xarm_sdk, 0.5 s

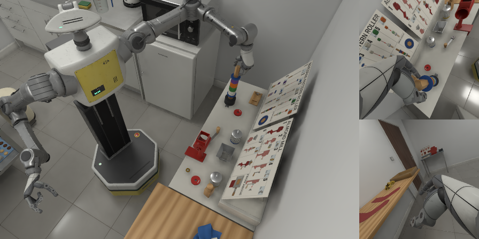R 309 -527 946, 85 17 -49, 24 -97 7, 48, tips 11 7 134, 16 95 136, 7 47 80, -11 44 71. L 486 641 1097, -42 10 -90, -88 22 43, 28, tips 14 -20 134, 17 -82 135, 7 -47 80, -11 -43 71. Base. Camera 983 -332 2064, -41 41 -81, 71 70 -1
right.set_servo_cartesian([308.7, -527.1, 945.9, 171.7, -60.3, 21.1])
right.set_gripper_position(395)
right.move_thumb(11.4, 6.7, 133.9)
right.move_index(16.3, 94.8, 135.8)
right.move_middle(6.9, 47.2, 79.8)
right.move_ring(-10.6, 43.7, 71.4)
left.set_servo_cartesian([485.8, 641.1, 1096.6, 154.4, -0.2, -103.7])
left.set_gripper_position(230)
left.move_thumb(13.6, -20.2, 133.9)
left.move_index(16.7, -81.6, 135.3)
left.move_middle(6.9, -47.2, 80.3)
left.move_ring(-10.6, -43.4, 70.8)
base.move(0.0, 0.0, 0.0)

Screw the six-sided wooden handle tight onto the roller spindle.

right.set_servo_cartesian([308.8, -527.0, 945.9, 171.7, -60.4, 21.0])
right.move_thumb(11.5, 6.4, 134.0)
right.move_index(16.5, 94.9, 135.8)
right.move_middle(6.9, 47.2, 79.9)
right.move_ring(-10.6, 43.6, 71.1)
left.set_servo_cartesian([484.4, 645.1, 1096.5, 154.8, -0.1, -37.9])
left.set_gripper_position(228)
left.move_thumb(13.7, -19.7, 133.9)
left.move_middle(6.9, -47.3, 80.4)
left.move_ring(-10.5, -43.4, 70.9)
base.move(-0.1, -0.1, 0.0)
